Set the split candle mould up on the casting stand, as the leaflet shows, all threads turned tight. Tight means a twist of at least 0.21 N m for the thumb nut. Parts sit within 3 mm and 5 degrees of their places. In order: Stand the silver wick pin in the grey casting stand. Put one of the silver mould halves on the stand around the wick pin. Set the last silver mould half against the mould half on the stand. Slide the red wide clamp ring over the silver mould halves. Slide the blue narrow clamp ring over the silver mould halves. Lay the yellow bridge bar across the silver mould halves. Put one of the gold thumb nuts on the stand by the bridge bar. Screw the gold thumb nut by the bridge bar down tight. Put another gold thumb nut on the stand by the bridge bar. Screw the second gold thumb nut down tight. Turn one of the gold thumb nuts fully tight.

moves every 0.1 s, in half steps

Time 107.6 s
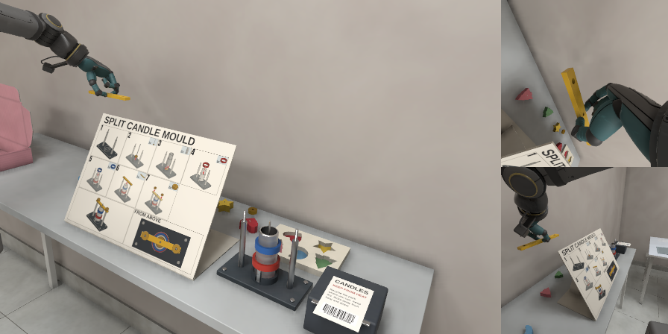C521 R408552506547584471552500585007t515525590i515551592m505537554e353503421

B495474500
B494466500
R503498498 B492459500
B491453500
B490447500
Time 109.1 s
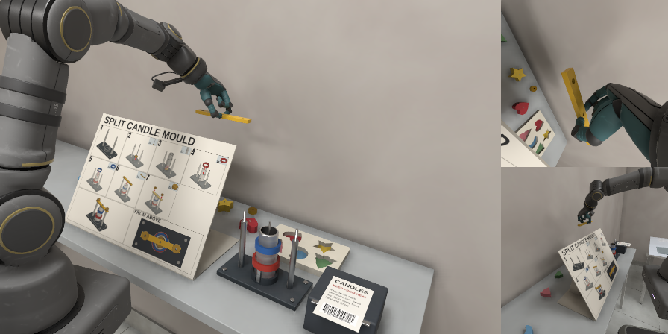C521 R492552464546584471552500585007t515525590i515551592m505537554e434503381

B487431500
B488435500
B489439500
B490444500
B490450500
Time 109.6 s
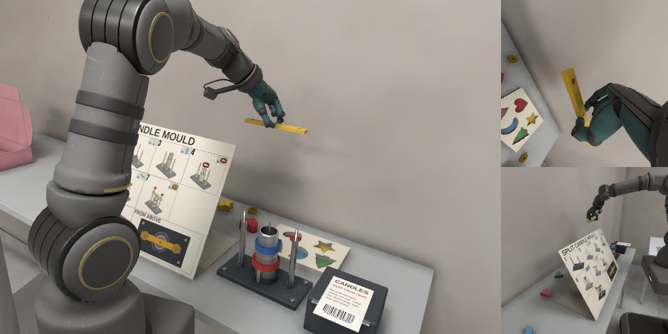C521 R522552450546584471552500585007t515525590i515551592m505537554e464503366

B491456500
B493462500
B494469500
B496477500
B497485500
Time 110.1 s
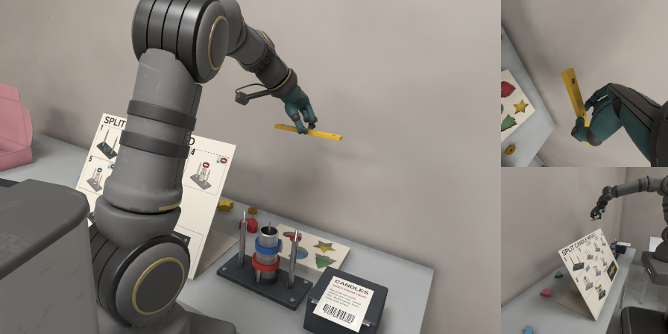C521 R537552442546584472552500585007t515525590i515551592m505537554e481503357

B499492500
hold
hold
hold
hold
hold
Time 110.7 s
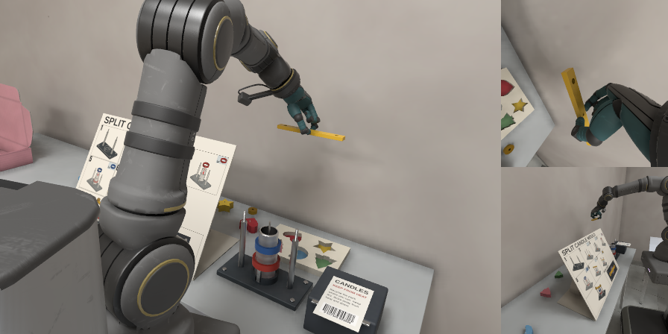C521 R538552442546584471552500585007t515525590i515551592m505537554e483503357

R491512484
R480524468
R463540445
R453552430
R445562419501498502500
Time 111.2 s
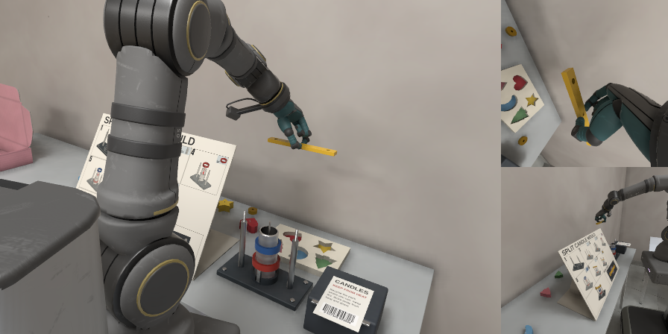C521 R531559432547584472552500585007t515525590i515551592m505537554e477501350

R443568416504498502500i501495497
R444574417504498502500t500504499i501494497m500500499
R449580421504498502500
R454588432502498503500t500506498i501493496
R463592445502498503500i501492496
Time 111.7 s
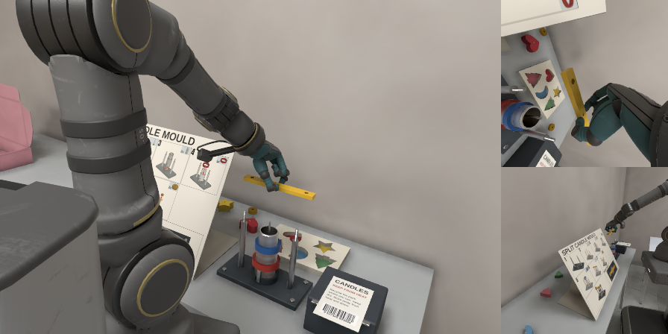C521 R520576416547585476550497586007t514525591i515551591m505537553e465500337

R477584465502498503500t500507497m500501499
R489570481t500505498i501494497
R497542495t500502499i501496498
Rm500500501
R501504502
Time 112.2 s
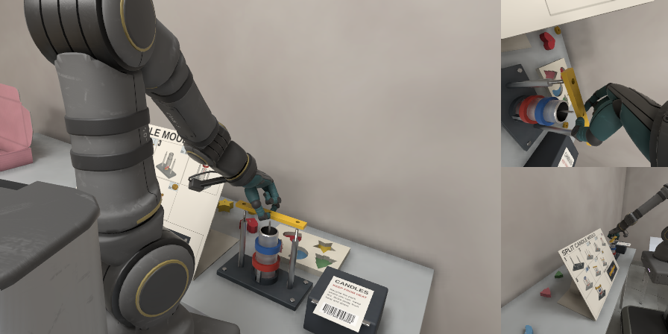C521 R517587412546586477550497587008t515524591i515551591m505538553e465500339

Rm500499502
hold
R501500502
R502504503
R502508503500502500500
R504512502
R504512502
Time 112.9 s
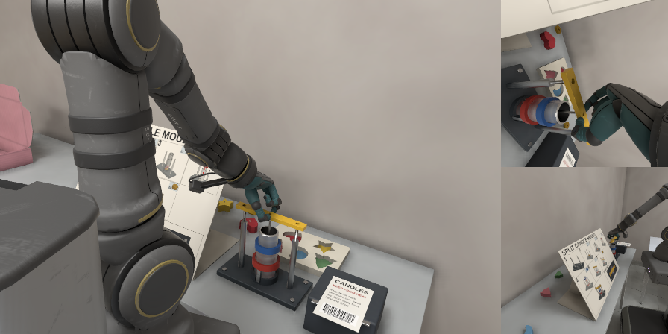C521 R517589412546586476550497586007t515524591i515551591m505537555e466500340

R504510502
R502506503
R501504502
R501502502
R499504498
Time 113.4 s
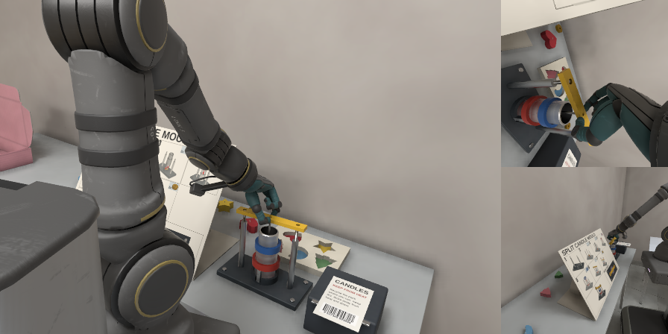C521 R518590413546586476550497586007t515524591i515551591m505537555e468500341

hold
R499504498
hold
hold
R503502500
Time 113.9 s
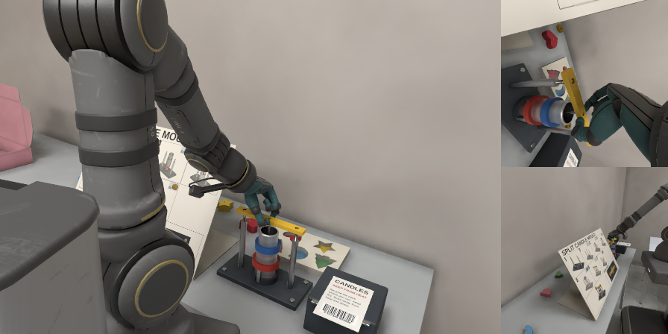C521 R517591412546586476551497586007t515524591i515551591m505537555e468500341

hold
hold
R501500502
hold
hold
R501512502
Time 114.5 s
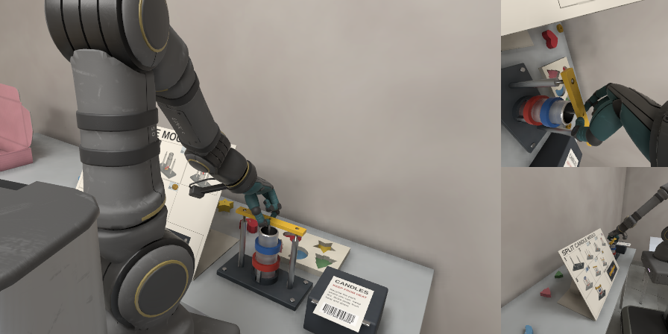C521 R518591412546586476551497586007t515524591i515551591m505537555e468500342

R501522502497502500500
R501528502
R501524502
R500516500
R500508500
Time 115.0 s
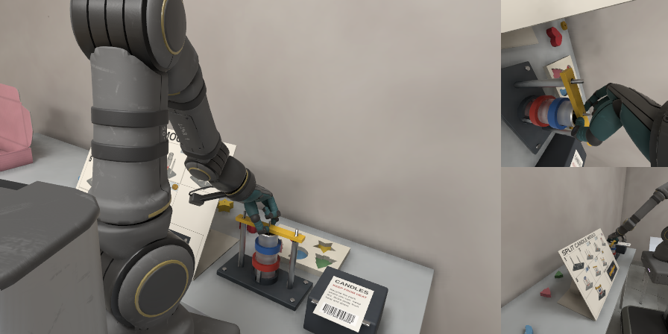C521 R517596412546585475551498586007t515524591i515551591m505537555e472500346

hold
hold
Rt499502499i500497498
R503496500t500501500i500499500
R503494500t500499500i500501500
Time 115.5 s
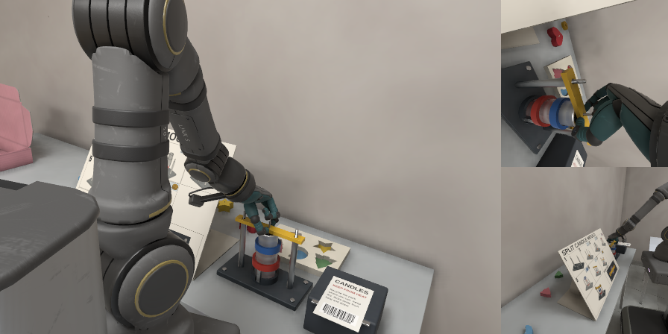C521 R517596412546585475551498586008t514524591i515552592m505537555e472500346

R503490500
R500488500t500499500i500501500
R500486500t500498500i500501500
Rt500494501i500506500
R501494502t499494500i499507500m500499504
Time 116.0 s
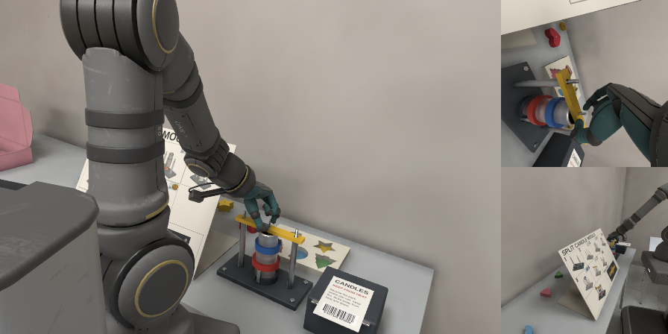C521 R517593412546585475551498586014t514520591i515556592m505537555e470500344

Rt500497500m500500505
Rt500500499m500500505
Rm500500504
R503498500m500500503
R503486500
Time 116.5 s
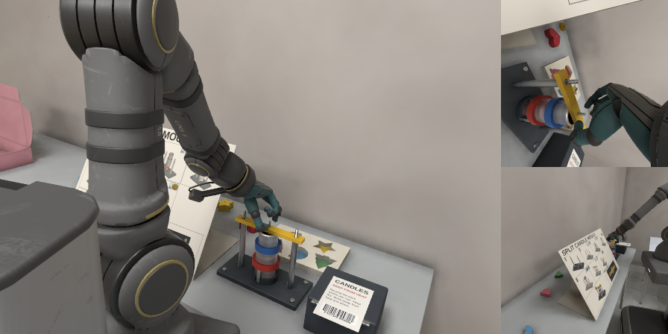C521 R517593412546585475551498586017t514519590i514560592m505537562e470500344

R502470499
R500450500
R500438500t499498500i499503500
R501440502t499494500i499506500
R501450502
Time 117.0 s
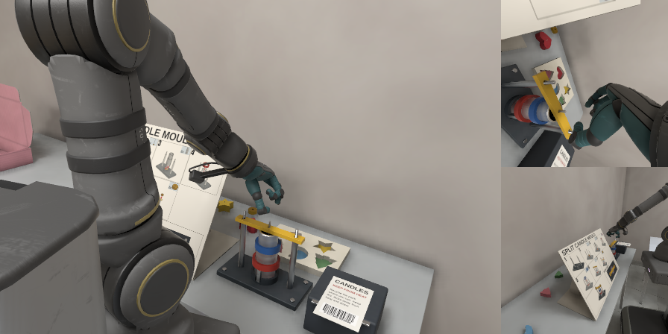C521 R517582412546585475551498586022t513515590i513564592m505537562e464500337

R501468502
Rt500499500
hold
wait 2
R505498507503498500500
R513496522506492501500
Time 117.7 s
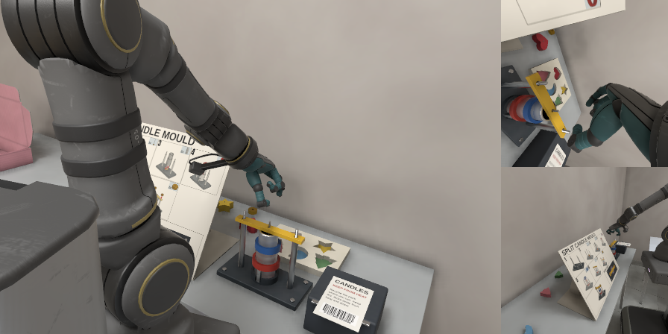C521 R517579413546585475551498586026t513513590i513566592m505537562e463500335

R526490548511484502500
R541484572516474501500
R556480593523464501500
R570478602526454501500
R582478601526446501500
